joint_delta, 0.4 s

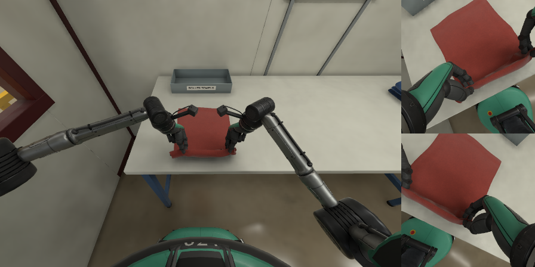R joints 26 24 -27 108 34 -100 38, 431 -118 860, -44 16 -88, 90 2 -44, 2, tips 15 40 124, 23 56 125, 6 56 124, -10 43 56, -22 42 51. L joints 62 43 -74 107 61 -75 66, 427 68 862, -44 -20 -88, -90 4 44, 2, tips 16 -38 124, 23 -55 125, 6 -56 124, -10 -43 56, -22 -42 51. Torso joints 289. Base. Head 0 46. Camera 115 0 1339, 64 0 -77, 0 -100 0

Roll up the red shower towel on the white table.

R483500516502513505508498t503521492i498490496m499491496r500500500l501500501 L505488491496496478501498t502478491i498510496m500509496r500501501l500500500
